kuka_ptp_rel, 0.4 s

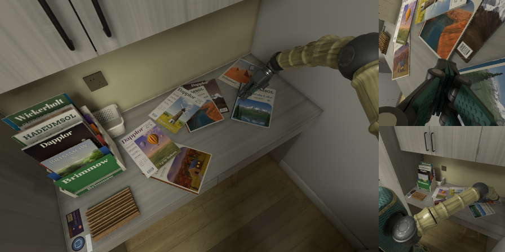R joints 101 31 3 53 38 -77 126, 869 -448 117, 3 79 -61, 14 -61 -78, 0. Torso joints 724. Base. Camera 340 66 909, 52 -20 -83, -46 -89 -7

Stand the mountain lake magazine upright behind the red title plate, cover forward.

PTP_REL {A1 -11.51, A2 3.39, A3 2.32, A4 -15.08, A5 3.04, A6 -10.44, A7 6.53}
